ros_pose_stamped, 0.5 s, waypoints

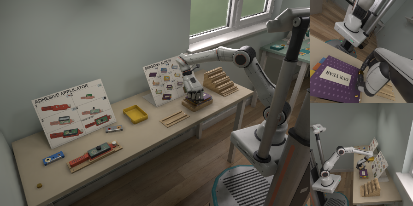R 465 287 60, 0 -1 -100, -99 -13 1, 6, tips 24 46 154, 25 84 156, 9 64 89, -14 61 79, -31 60 72. Base. Camera -716 944 924, 80 -25 -54, -32 -95 -4
pose: {position: {x: 0.4653, y: 0.2867, z: 0.0596}, orientation: {x: 0.750, y: -0.661, z: 0.000, w: 0.004}}
gripper: {position: 0.0063}
thumb: {thumb_x: 0.0244, thumb_y: 0.0460, thumb_z: 0.1538}
index: {index_x: 0.0255, index_y: 0.0835, index_z: 0.1564}
middle: {middle_x: 0.0090, middle_y: 0.0636, middle_z: 0.0889}
ring: {ring_x: -0.0142, ring_y: 0.0613, ring_z: 0.0793}
little: {little_x: -0.0313, little_y: 0.0597, little_z: 0.0724}
base: {forward: 0.0000, left: 0.0000, turn_left: 0.000}

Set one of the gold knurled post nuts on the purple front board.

pose: {position: {x: 0.4653, y: 0.2855, z: 0.0565}, orientation: {x: 0.841, y: -0.541, z: -0.003, w: -0.002}}
gripper: {position: 0.0141}
thumb: {thumb_x: 0.0244, thumb_y: 0.0401, thumb_z: 0.1537}
index: {index_x: 0.0256, index_y: 0.0889, index_z: 0.1565}
middle: {middle_x: 0.0090, middle_y: 0.0639, middle_z: 0.0897}
ring: {ring_x: -0.0144, ring_y: 0.0617, ring_z: 0.0790}
little: {little_x: -0.0307, little_y: 0.0597, little_z: 0.0724}
base: {forward: 0.0001, left: 0.0000, turn_left: 0.000}
